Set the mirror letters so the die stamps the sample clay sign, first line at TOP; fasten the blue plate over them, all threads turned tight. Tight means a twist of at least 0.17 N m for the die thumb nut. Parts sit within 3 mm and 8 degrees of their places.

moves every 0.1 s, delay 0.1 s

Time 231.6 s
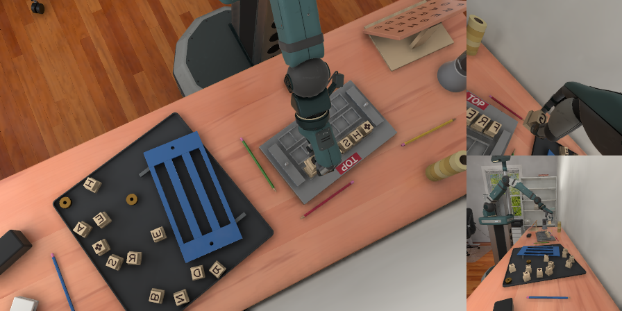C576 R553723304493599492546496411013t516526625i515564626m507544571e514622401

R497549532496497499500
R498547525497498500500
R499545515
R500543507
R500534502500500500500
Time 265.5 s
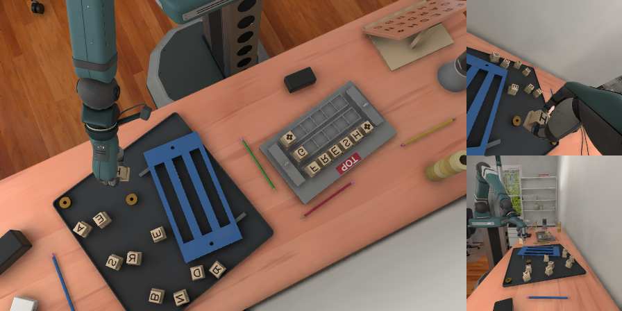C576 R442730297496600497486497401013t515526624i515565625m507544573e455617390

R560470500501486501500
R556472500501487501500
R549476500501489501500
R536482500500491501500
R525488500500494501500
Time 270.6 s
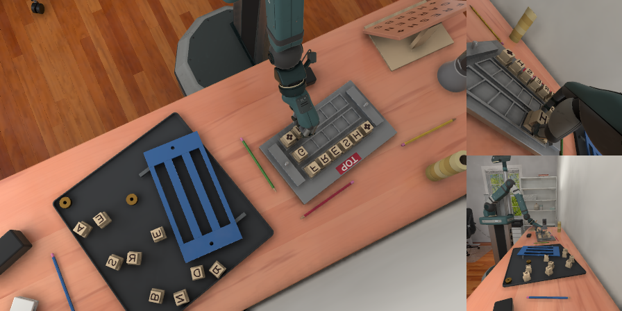C576 R551760334496599487550491414012t515527624i516565625m507543569e521629397

hold
R499501500
R498500500
R498501500
R500502499503500501500
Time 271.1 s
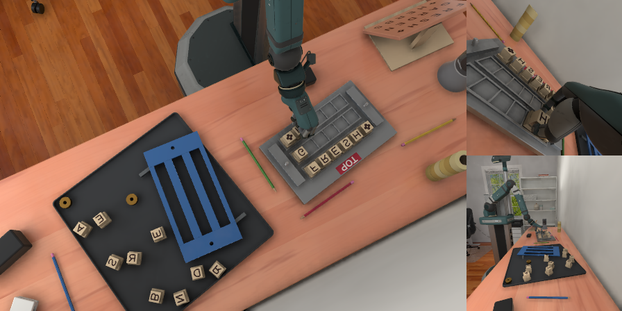C576 R551761334496599487550491414012t515527624i516564625m507543569e522630396

R502504498505500502500
R503504499505499502500
R503504501503499502500
hold
hold
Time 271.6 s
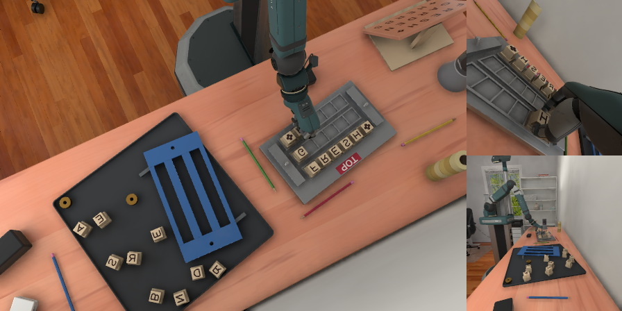C576 R552762334493599493551497414012t514527624i516564625m507543569e522631396

R500501500
hold
hold
R500501499
R500502499t502504500i500497500
R500502499
R500503499
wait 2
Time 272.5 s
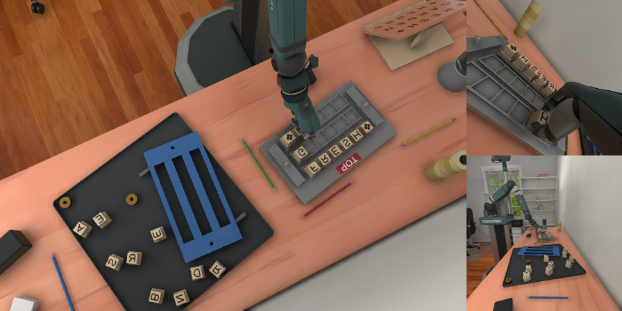C576 R552763334493599493551498414013t515526624i515564625m507543569e522631395

hold
Rt501502500i500499500
Rt500501500i500501500
Rt500498500i500502500
Rt500496500i500504500
Rt500495500i500505500
hold
Rt501500500i500503500m500500502
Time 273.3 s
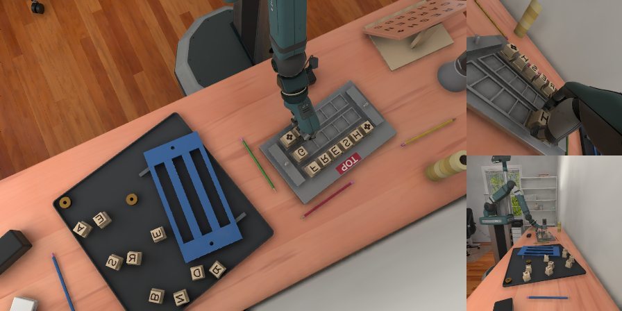C576 R552763333493599493551497414018t515522625i515567625m507543569e522632395

Ri500502500m500500504
R500496500t500502500
R500489500m499500503
R499478500
R498469499
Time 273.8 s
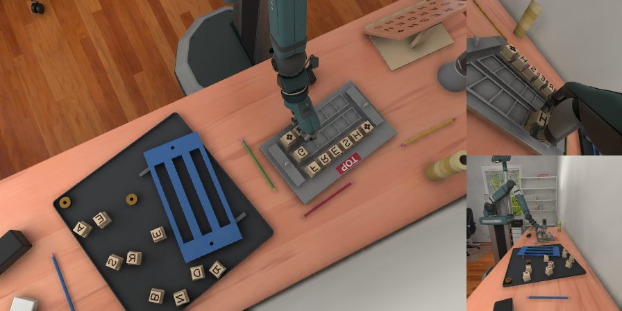C576 R552761333493599493551497414020t515522625i516571625m507543573e522630396

R493463493500501501500
R485462483499501502500
R476462473498502503500
R470462466498502504500
R467462463498502505500
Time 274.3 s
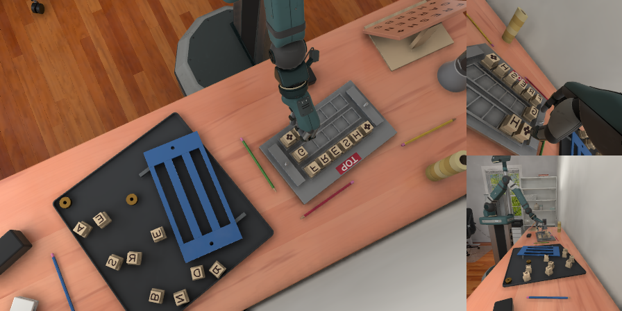C576 R546744327490599491549497413020t515522625i516571625m506543574e516621403

R465462462498502505500
R464464461498502505500
R463464461498501505500
R465467463498501505500
R468470466498501505500
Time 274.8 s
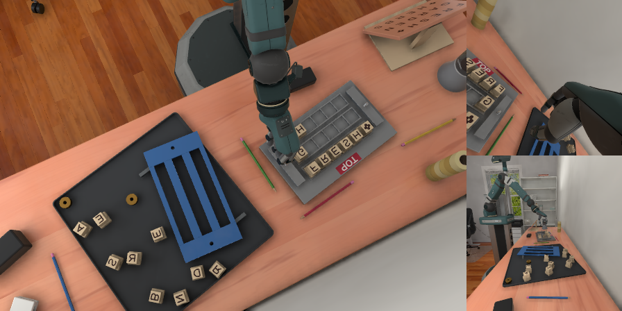C576 R529725308482598489547498412020t515522625i516571625m506543574e507617404

R474476473
R481482480499500503500
R488490489499500502500
R495496495
R498499499
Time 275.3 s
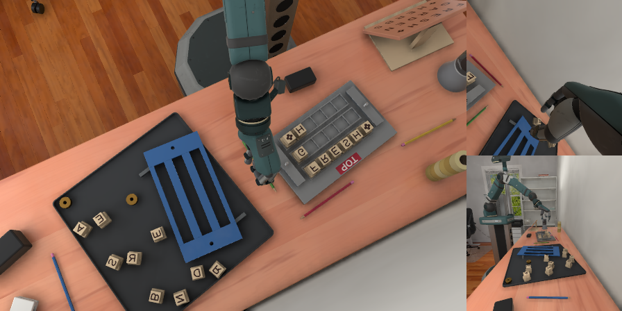C576 R518714295476596487546499411020t515522625i516571625m506543574e503619402

hold
hold
B504500500
B513500500
B522500500
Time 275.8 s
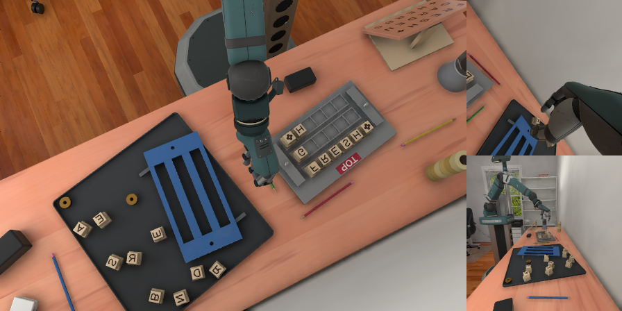C576 R517713295476596487546499411020t515522625i516571625m506543574e502619402

B522500500
hold
hold
hold
hold
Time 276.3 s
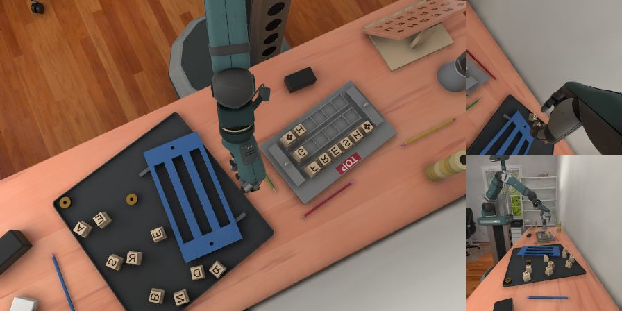C576 R511713292476596487546499411020t515522625i516571625m506543574e496619399

hold
hold
hold
hold
R494504497t500498500i499502500
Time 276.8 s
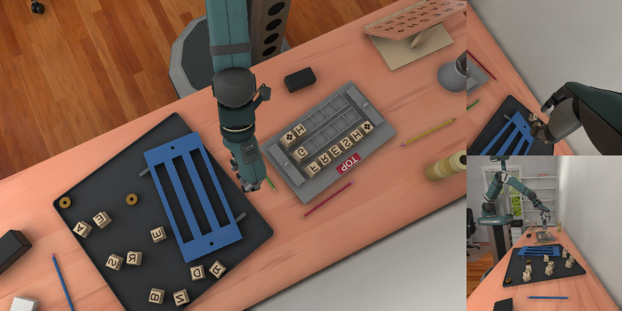C576 R510713292476596487546499411020t515522625i516571625m506543574e496619399

R487509494499501501500t500493500i499507500
R476517488498501502500
R467523483497502503500
R459529480497502504500
R454532477496502505500
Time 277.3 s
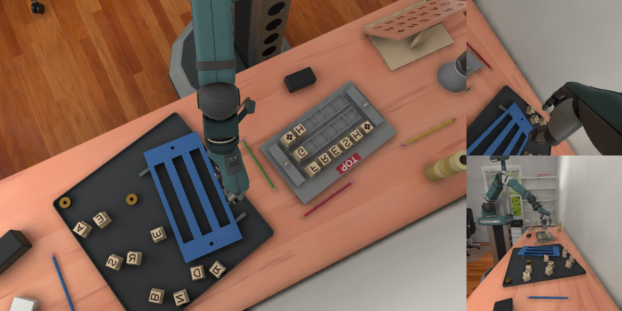C576 R500721286473595485544498410029t515516625i515578625m506543574e494623394

R452534476496502506500
R451535476496502506500
R452535476496502506500
R452535477496502506500
R456534479497501505500
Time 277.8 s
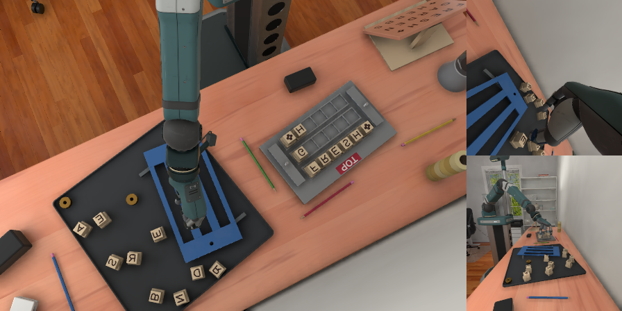C576 R476738273463591480541497409030t515516625i515578625m506543574e485638382

R460534481497501505500
R468534484497501504500
R477534488498500503500
R487528494499500502500
R495521498
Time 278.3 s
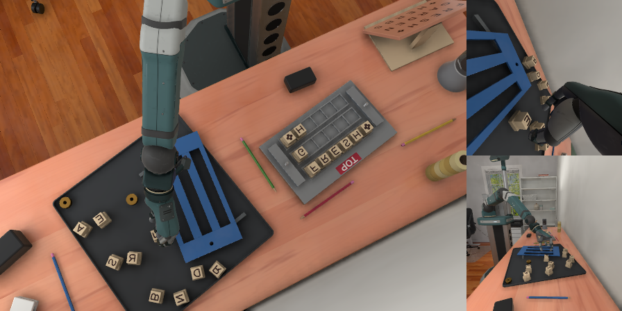C576 R459756265457588478540497408030t515516625i515578625m506543574e478657374

R499512500
hold
hold
hold
hold
R500504500t500507500i500495500
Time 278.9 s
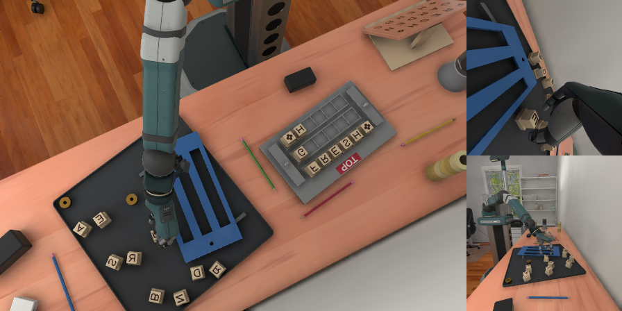C576 R459760265456587478540497409030t515516625i515578625m506543574e477662373

R500509500
R500513500499500500500t500507500i500495500
R500512500t500505500i500494500
R500508500t500505500i500494500
Rt500505500i500494500m500501501
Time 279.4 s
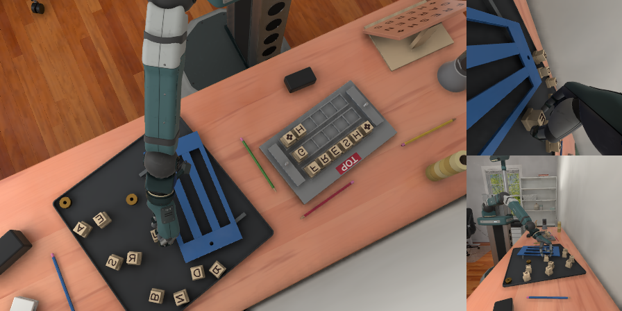C576 R459765265456587477540496409018t515524625i515571626m506543574e477665372

Rt500505500i500494500
Rt500505500i500494500
Rt500505500i500496500
Rt500501499i500498499m500500499
R500500500501503497500t500501499
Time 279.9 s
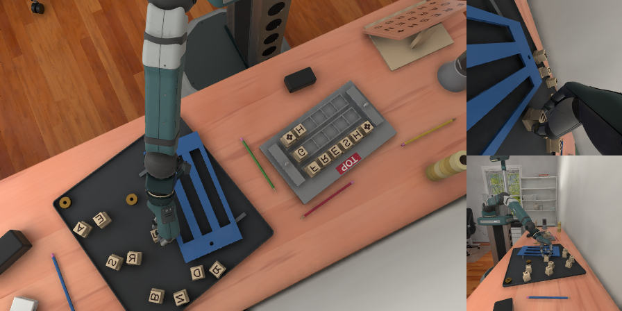C576 R459765265456587477540496409012t515528625i515566626m506544574e477666372

R499500499503506493500
R498499498504512488500m500500499
R497499498505517483500
R497499499504522479500
R496499499503526477500
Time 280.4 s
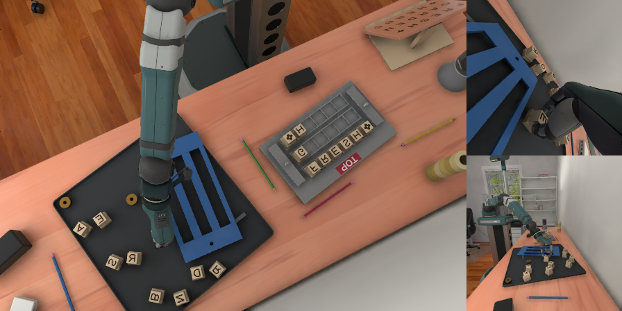C576 R458765264471595489521496402013t515527625i515566625m506544573e476668371

R496499499501528477500
R496500500499529477500
R496500501496529478500
R496501502494528478500
R496501502491528479500
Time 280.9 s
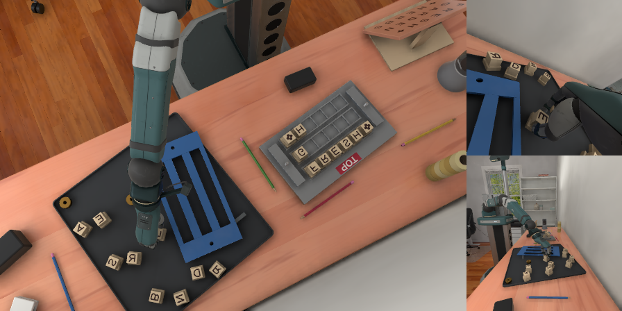C576 R458765264508599493470496405012t515527625i515566625m506544573e473671372

R496501503489527479500
R497502504486526479500
R497502504484524479500
R498503505483521481500
R498502504483516484500
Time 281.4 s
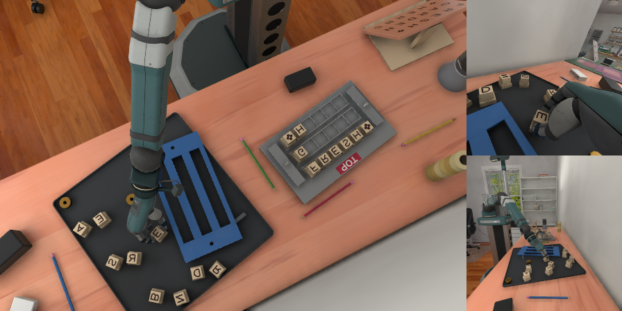C576 R457766265534586462430496429013t515528625i515566625m506544573e472666373

R499502503487511488500
R499502502491507492500
R500501501495503496500
hold
hold
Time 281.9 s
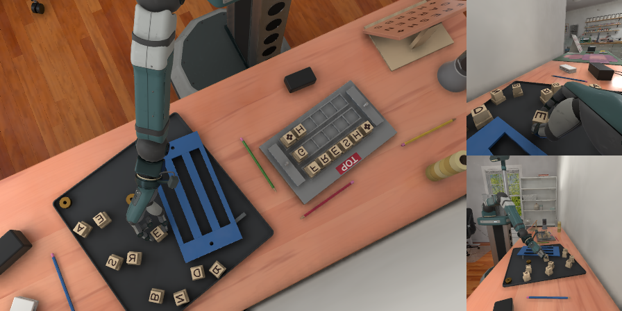C576 R457766265539572443419496441013t515527625i515566625m506544573e471667373

R500500500500500500500
Ri500499500
Rt500501500
Rt500499500i500501500
Rt500496500i500503500
Rt500494500i500506500
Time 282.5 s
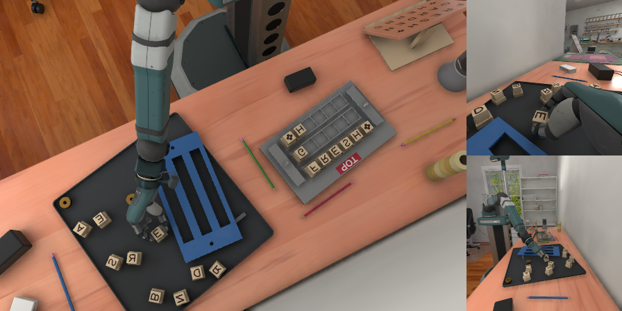C576 R457766265539572443419496441014t515527625i515567625m506544573e471667373

Rt500489500i500511500m500500501
Ri500509500
hold
Rt501498500
hold
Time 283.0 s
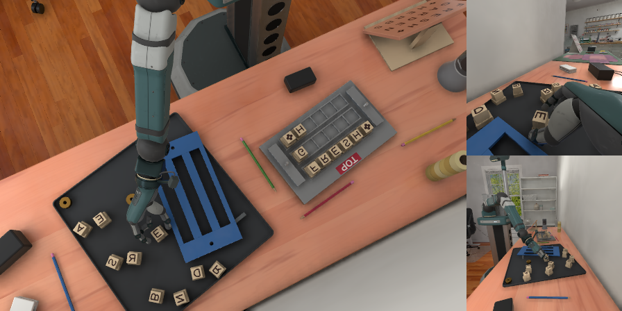C576 R457766265539572443419496441030t515516625i515578625m506544574e471667373

R500499501
R500492501
R500486500502499501500
R500483498508494507500
R501486496514488513500
R502490495519480520500
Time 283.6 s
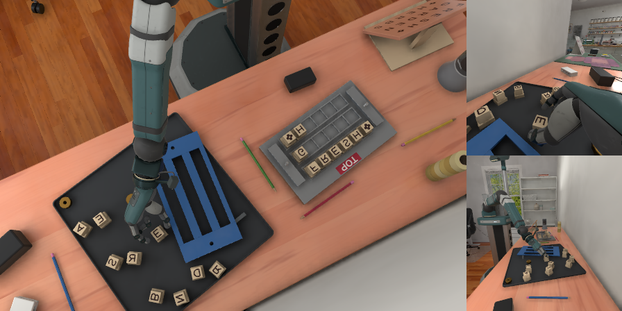C576 R457761265537578450423496436030t515516625i515578625m506544574e471663374

R502495495521474524500
R503497495520469527500
R504498496516466527500
R505498498511464528500
R505499499507464528500
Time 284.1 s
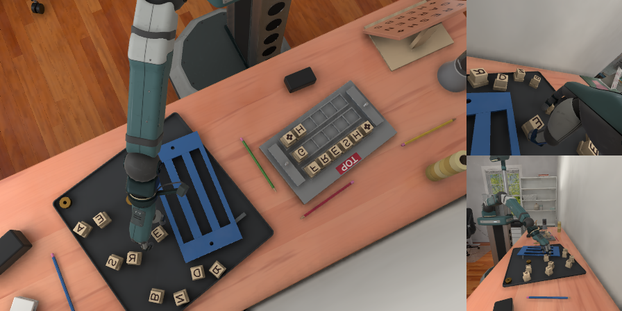C576 R458760264511599491466495406030t515516625i515578625m506544574e473665373

R505500500503464529500
R505501501500464530500
R505502503495465532500
R505502504491468532500
R504503505489473530500
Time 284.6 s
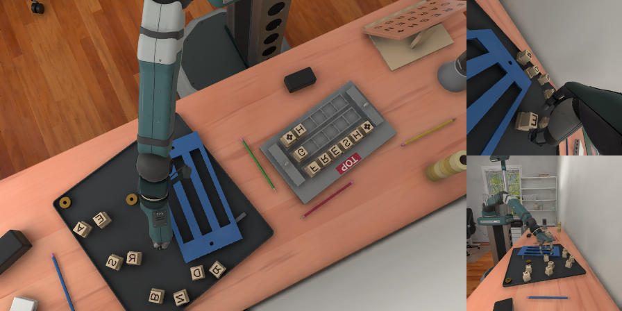C576 R458760264464592483530494405030t515516625i515578625m506544574e476664372

R503502504487478527500
R502503504489485521500
R501502503492491515500
R500501501496495507500
hold
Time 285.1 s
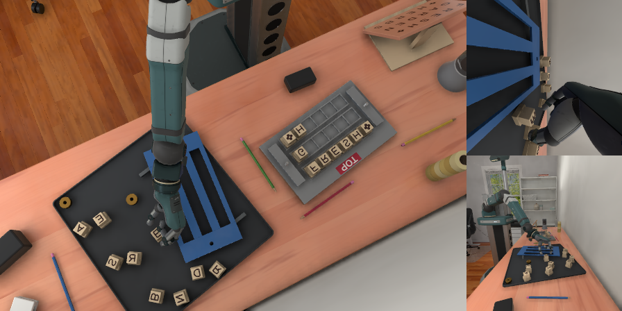C576 R459760265442568455559496419030t515516625i515578625m506544574e478661373

R500500500500500500500
hold
R500500501500500500500t500506500i500495500
R500502502498499502500
R501505503497498504500t500506500i500495500
R501508504496497505500t500505500i500495500
R501510504497497505500t500505500i500495500
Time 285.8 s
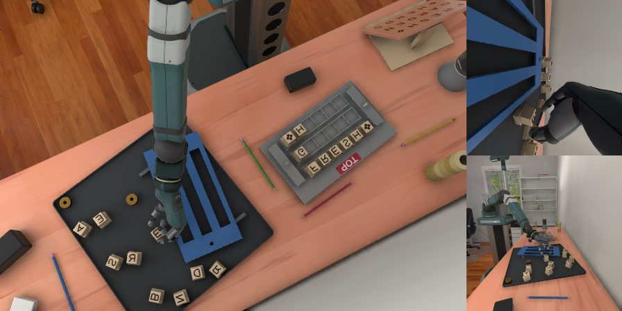C576 R459761266441564452560496420023t515521625i515573626m506544574e478661373

R501512503498498503500t500505500i500495500
R500511501t500505500i500495500
Rt500505500i500495500
R500502500t500505500i500494500
Rt500501499i500498499
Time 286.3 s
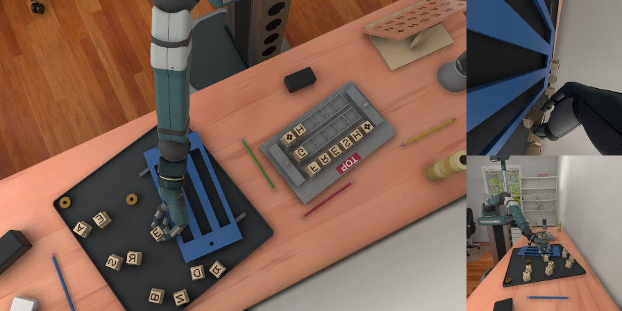C576 R459766266439560448563496422013t516528625i515567626m506544574e478665372

R500500500500500499500t500501499i500498499
R499500500502502497500m500500499
R499499499505504493500
R499498498508507488500
R499498498511510483500
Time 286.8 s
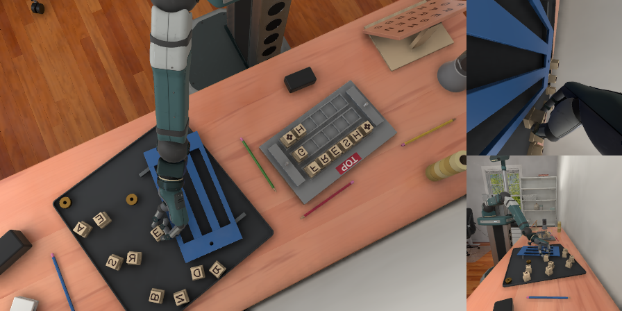C576 R459766266441564452560496420013t515528624i515566625m506544573e478665372

R498497497513515479500
R497497497513518476500
R497498497511521475500
R497498497509524475500
R497498497506525476500
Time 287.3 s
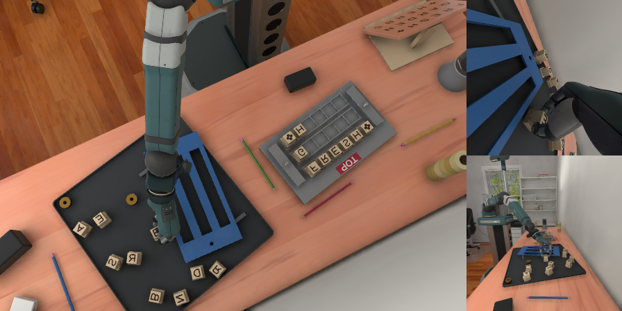C576 R459766266460590481535496406013t515527624i515566625m506544573e477666372

R496499498503526477500
R496500499501524480500
R497500500500521483500
R498500500499516487500
R498500500499511492500
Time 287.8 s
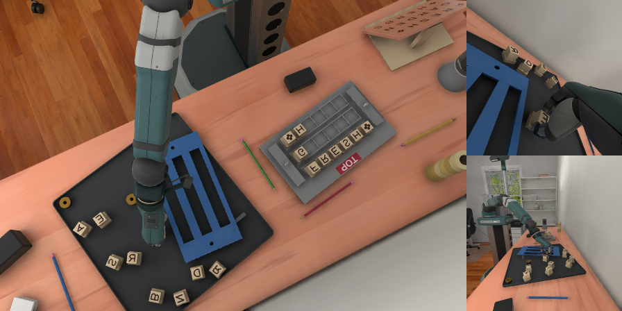C576 R458766266493600497492496400013t515527624i515566625m506544573e474670372

R499500500499506496500
R500499501
R500492501
R500484500
R500472500
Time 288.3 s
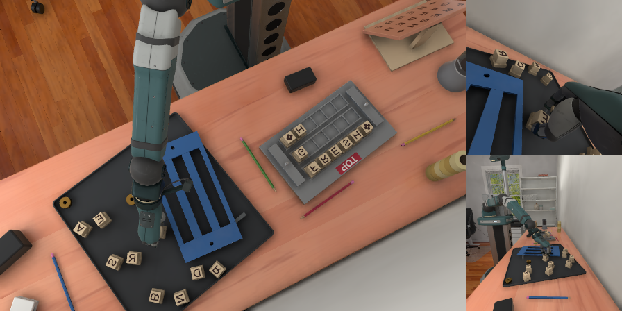C576 R458765266500600496481496402013t515527624i515566625m506544573e474669372

R502463501500499500500
R511460506500498501500
R522462511501496501500
R534463516501493501500
R542464520501492502500
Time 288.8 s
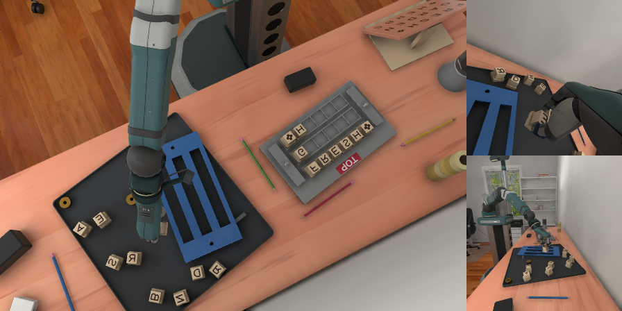C576 R463748268500600496484496401013t515527624i515566625m506544573e476654375

R548465523501490502500
R551467525501490502500
R553469525501489502500
R554470525502489502500
R555470525502488502500
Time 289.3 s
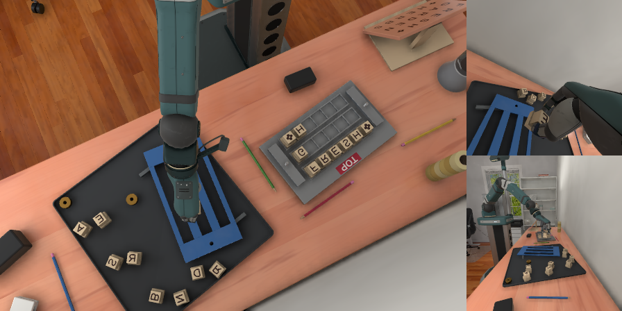C576 R486731279497600496501496400013t515527624i515566625m506544573e486633385

R554470525501488502500
R551472524501489502500
R545476521501490501500
R534482516501493501500
R523488510501495500500
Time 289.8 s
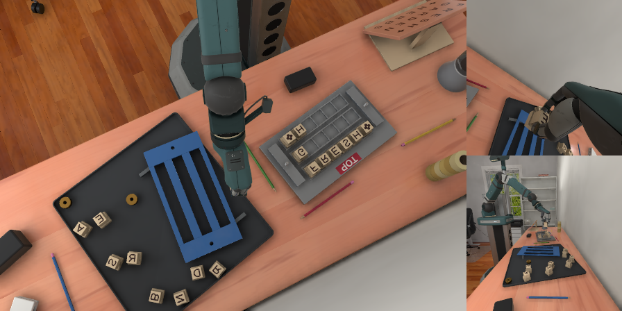C576 R510716292494600497520498402013t515527624i515566625m506544573e495620397

R512494505
R505498502500499500500
hold
hold
B499500500
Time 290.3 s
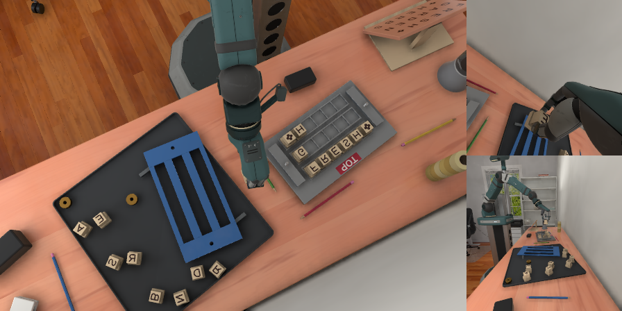C576 R516713294493600497525499403013t515527624i515566625m506544573e497618400

B490500500
B476500500
B465500500
B465500500
B476500500
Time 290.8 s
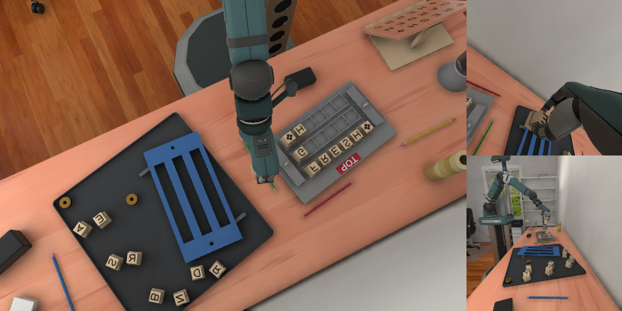C576 R524713298493600497525499403013t515527624i515566625m506544573e504618403

hold
hold
hold
hold
hold
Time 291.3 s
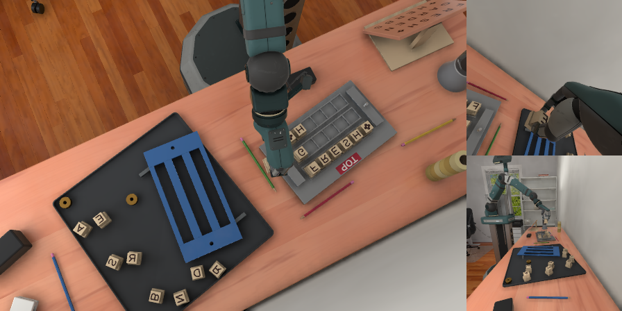C576 R528713300493600497524499403013t515527624i515566625m506544573e510618406

R500500500
hold
hold
R504503506500499500500t501503500m500500499
R508508512499498500500t501504499i500497499m500500498
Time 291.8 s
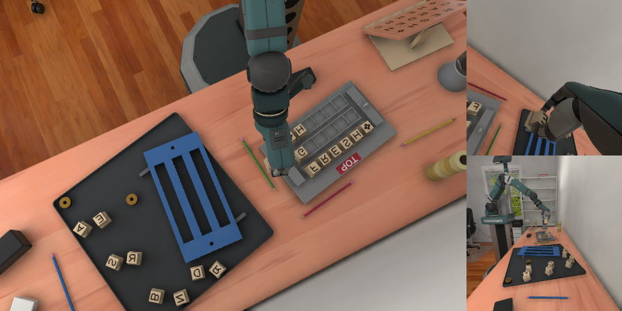C576 R529713301493600497525499403013t515527624i515566625m506544573e510618406

R515514521498496500500m500500497
R522519529498495500500t500504499
R528525537498493500500
R531528542497492500500
R533530544497491500500
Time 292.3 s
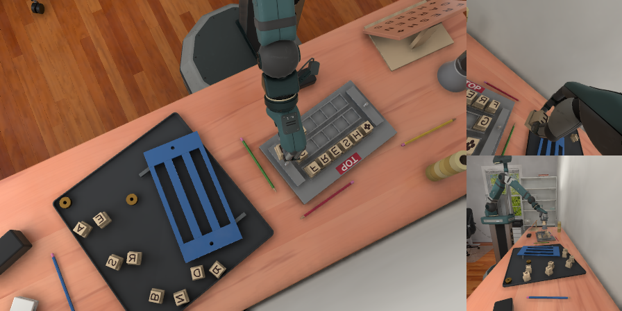C576 R537721312494600493532496405012t516528624i515566625m506544570e513616409

R534531544498491500500
R532532541498491500500
R530533538498491499500
R525534533498492499500
R520535526499494499500
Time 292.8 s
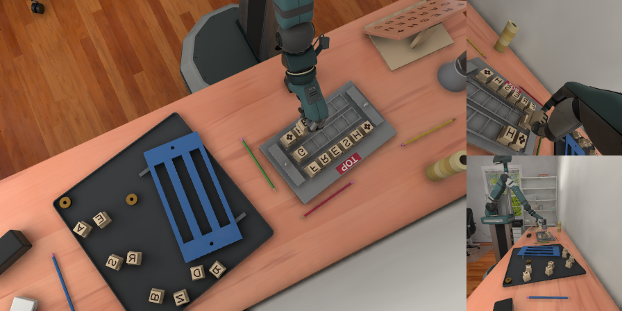C576 R553737333495599487546491412012t516528624i515566625m506544570e520616411

R513537516499496499500
R508537509
R503531504
R501522501
R501511500
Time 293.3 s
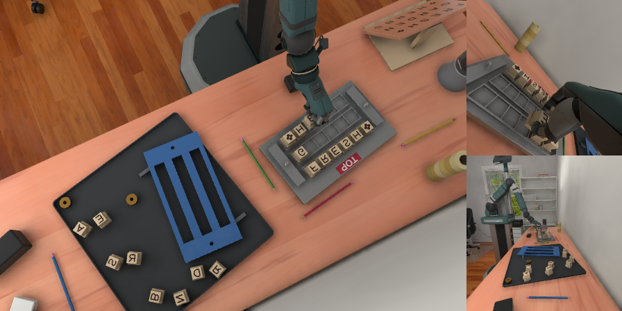C576 R559755340497599486551489415012t516528624i515566625m506544570e527625403

R501504500
hold
hold
R500502501500498501500
R500504501500497503500
R500505501
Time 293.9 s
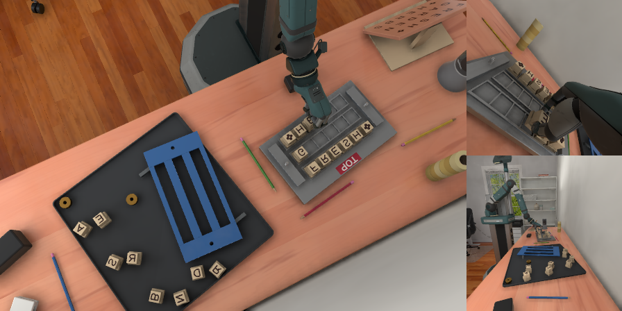C576 R559758340497599485552489415012t516528624i515566625m506544570e528628402

R500504501
R499503501
Rt499503500m500500499
R498500500
R498500500501501500500
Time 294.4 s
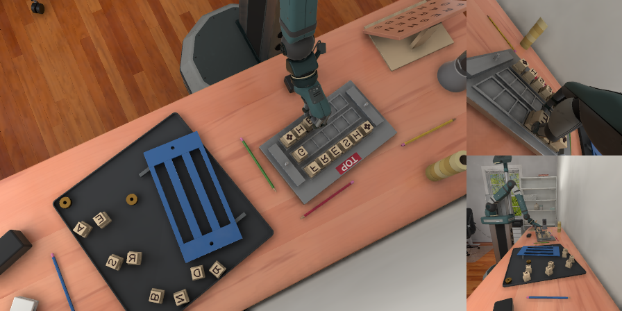C576 R559760341495599485554490416012t516528624i515566625m506544570e529629401

R500502499503500501500
R502504498505500502500
R503504499505499502500
R503503500503499502500
hold
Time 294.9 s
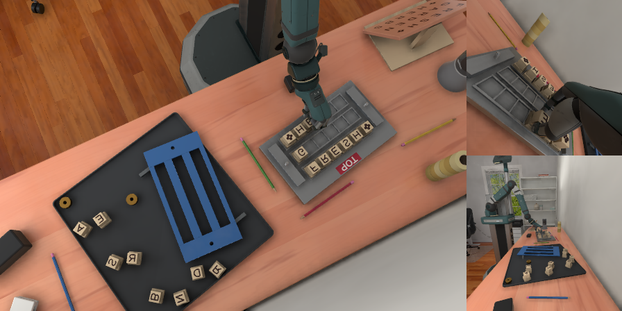C576 R559762340493599491554496416012t515528625i515566625m506544569e529630400

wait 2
Rt500502500i500498500
Rt500499500i500499500
Rt500498500i500502500
Rt500496500i500504500
Rt500496500i500505500
Rt500495500i500502500m500500501
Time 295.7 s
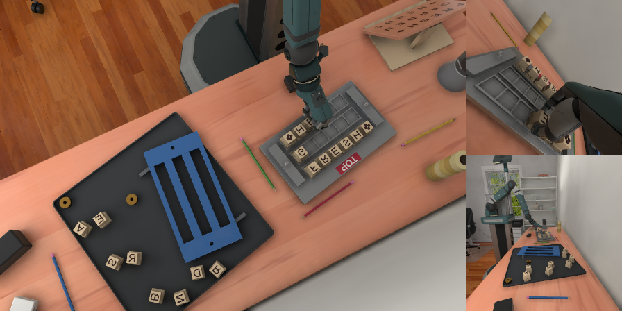C576 R559762341492599492555498416016t515525625i515569625m506544569e529630400

Rt500497500i500501500m500500502
Rt500499500
R500496500m500500502
R500489500m500500502
R500480500m500500502
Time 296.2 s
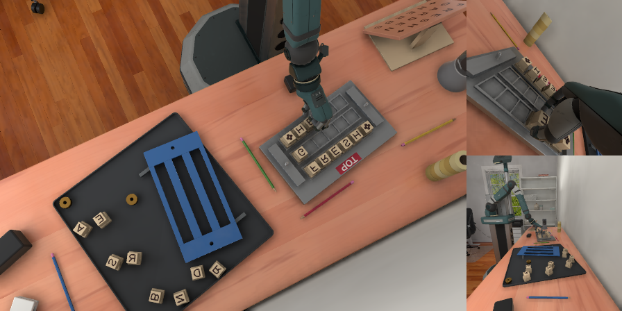C576 R559761340492599492555498416020t515522625i515571625m506544571e529630400

R499471499m500500502
R495465493501502500500m500500502
R487462483501505500500
R480462473501507499500
R474462465501509499500
